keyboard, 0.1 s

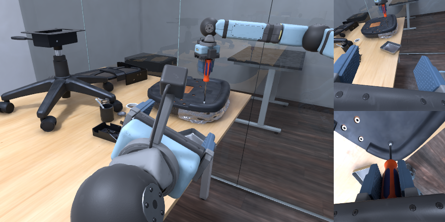R 175 256 1000, 0 100 3, 93 -1 37, 29. L 16 173 308, 31 7 95, 87 38 -31, 94. Camera 492, 1 42 91, 100 -2 0

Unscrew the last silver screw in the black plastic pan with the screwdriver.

R> x9
